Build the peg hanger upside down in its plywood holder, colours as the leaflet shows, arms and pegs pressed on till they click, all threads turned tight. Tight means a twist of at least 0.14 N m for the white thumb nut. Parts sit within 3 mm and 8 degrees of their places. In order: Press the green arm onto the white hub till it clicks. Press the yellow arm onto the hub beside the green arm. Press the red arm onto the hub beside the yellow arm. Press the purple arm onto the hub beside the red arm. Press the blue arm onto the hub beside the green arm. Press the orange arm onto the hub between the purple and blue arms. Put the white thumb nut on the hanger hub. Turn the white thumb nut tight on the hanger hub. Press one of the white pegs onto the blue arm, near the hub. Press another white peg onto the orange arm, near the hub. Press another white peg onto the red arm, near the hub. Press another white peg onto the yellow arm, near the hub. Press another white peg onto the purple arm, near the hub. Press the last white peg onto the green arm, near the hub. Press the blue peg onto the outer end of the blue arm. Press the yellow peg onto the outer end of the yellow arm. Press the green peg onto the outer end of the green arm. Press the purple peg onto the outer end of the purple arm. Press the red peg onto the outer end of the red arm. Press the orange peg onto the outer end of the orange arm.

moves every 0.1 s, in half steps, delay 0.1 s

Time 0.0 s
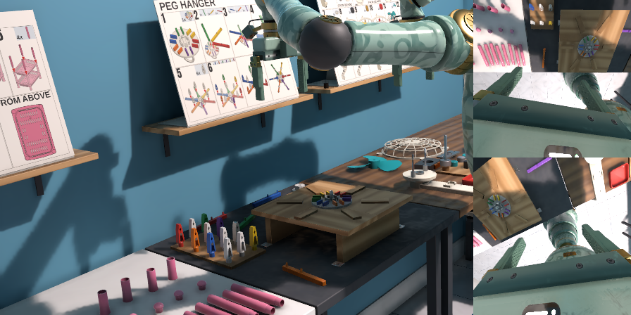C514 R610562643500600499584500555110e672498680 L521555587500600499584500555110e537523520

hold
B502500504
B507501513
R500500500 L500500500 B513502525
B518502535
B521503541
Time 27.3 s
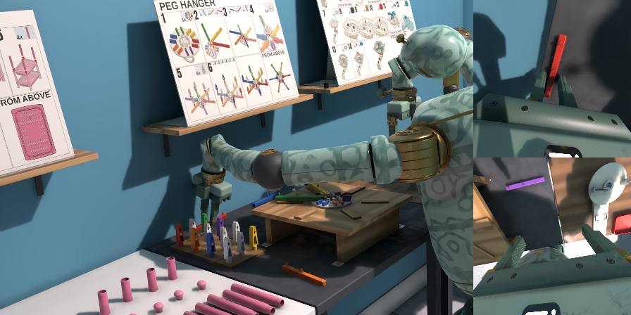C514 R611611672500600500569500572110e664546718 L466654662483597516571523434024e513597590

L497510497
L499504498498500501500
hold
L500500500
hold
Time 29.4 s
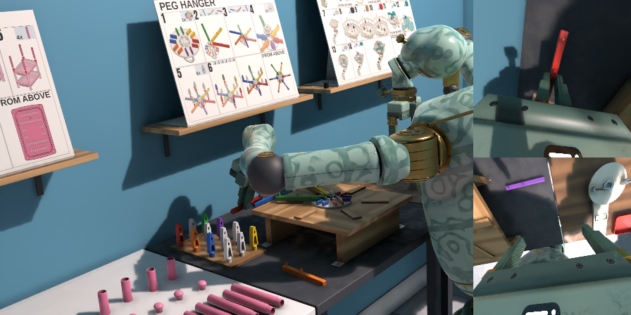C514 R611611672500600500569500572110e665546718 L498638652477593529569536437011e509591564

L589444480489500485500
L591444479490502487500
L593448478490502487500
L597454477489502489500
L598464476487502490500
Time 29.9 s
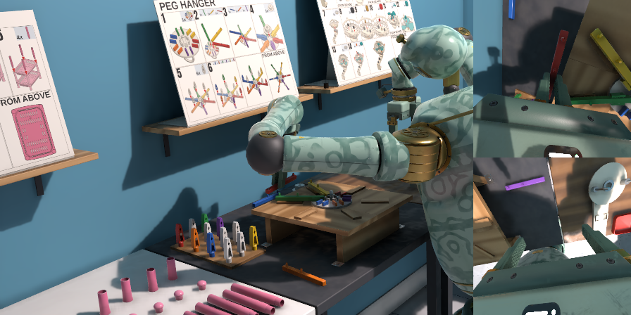C514 R611611672500600500569500572110e664546718 L523624647488597520572522435011e510579566

L602474475485502489500
L605486471482504488500
L604496469483504490500
L603506468484502492500
L593512468484502494500
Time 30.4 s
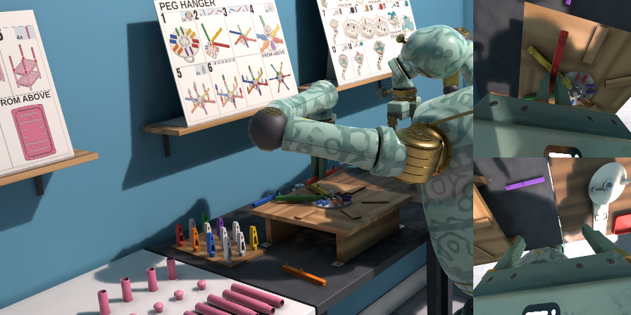C514 R611611672500600500569500572110e664546718 L551622639497600506572507431011e513568575

L570516471489502494500
L545514477493502494500
L521506489497500497500
hold
hold
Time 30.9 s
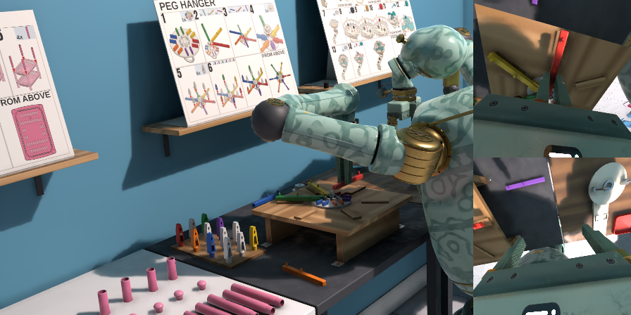C514 R611611672500600500569500572110e664546718 L562624634500600500572500430011e514566580

hold
L504504500501502502500
L510508502502504504500
L509510501502504504500
L504512500
L500516500
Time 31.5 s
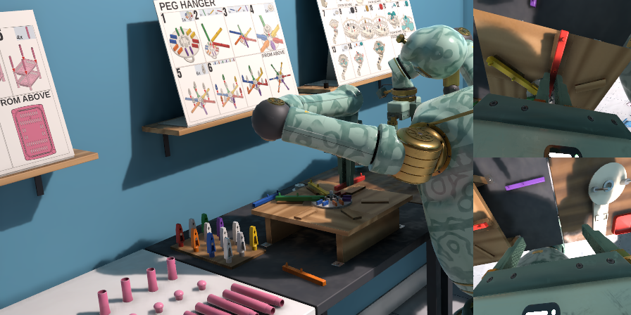C514 R611611672500600500569500572110e665546718 L563626635498600501570502429011e514567582

L499516498
L498514496
L495512493
L496516495
L497524497
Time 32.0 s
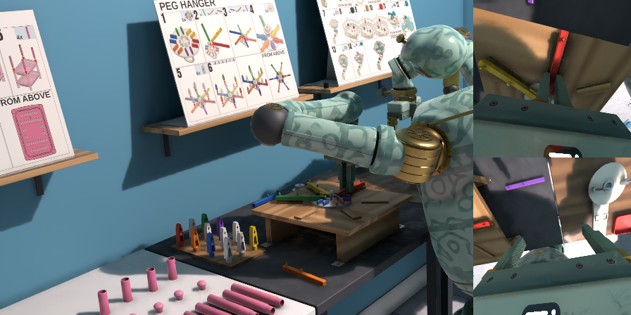C514 R611611672500600500569500572110e665546718 L563630634498600502570502429011e513570581

L497528497
L497528497
L499518498498500501500
L499508498
L502498499
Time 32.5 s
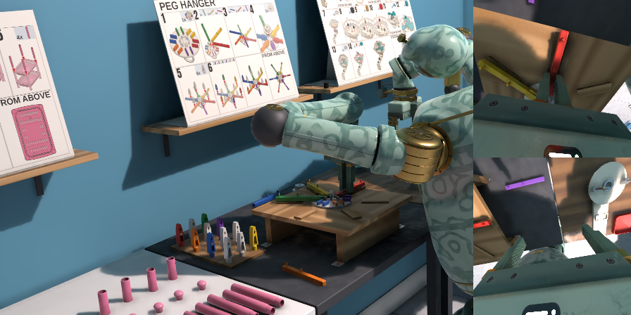C514 R611611671500600500569500572110e664546718 L563630634498600502570503429011e513570581

L503490501
hold
L502494499
hold
hold
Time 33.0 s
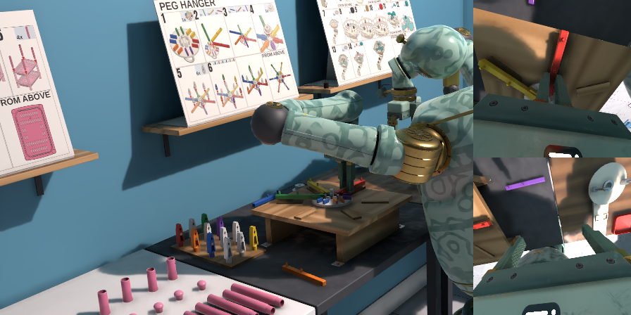C514 R611611672500600500569500572110e665546718 L563629635498600501570503429011e514569582

L500506500
L499512498
hold
hold
L500504500500500500525
hold
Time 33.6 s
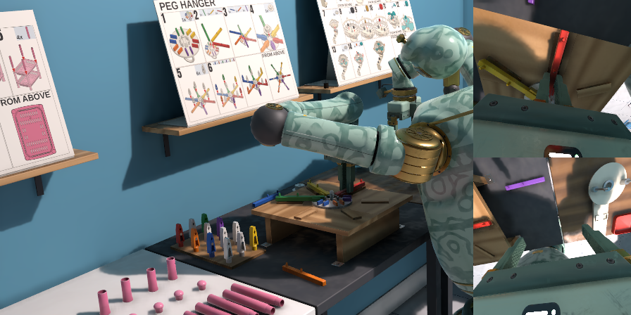C514 R611611672500600500569500572110e665546718 L563630635498600501570502429011e513570582

hold
hold
L502494499
L502478499
L502460499
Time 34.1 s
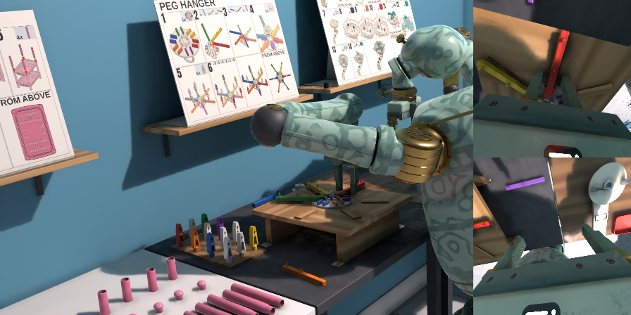C514 R611611672500600500569500572110e665546718 L563630635498600501570502429036e514568581

L501436497499500498500
L501420497
L504428498498500496500
L504450498
L502474499
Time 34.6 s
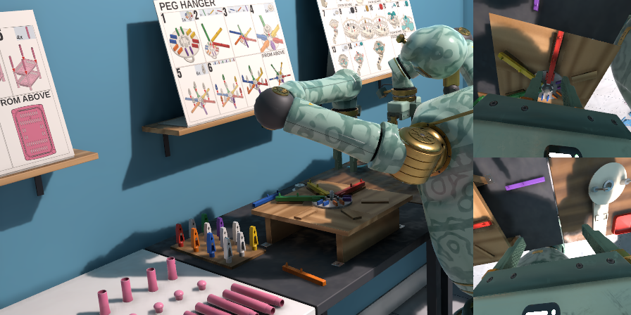C514 R611611672500600500569500572110e665546718 L563613634500600501571501429036e517558578

hold
hold
hold
hold
R502498499 L499496498
R502486499e505482491 L501486497e507482495
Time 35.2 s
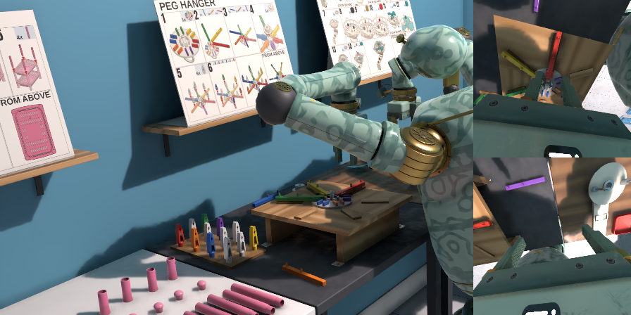C514 R611611672500600500569500572110e665546718 L563611634500600500571500429036e517557577

R503470497e512458482 L503470497e513460490
R505458496503500501500e515446479 L505458496501500502500e519448488
R501458497e513450479 L503458497e517450489
R498466501e509458485 L499466503e514460492
R497482503497500499500e505474491 L497482503499500498500e507476497
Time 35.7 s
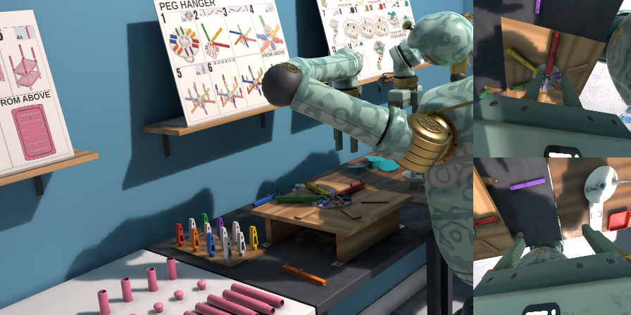C514 R611601671500600501569499572110e668534713 L563601634499600501571501429036e521545574

L498496501
L500502500
R500500500
hold
hold
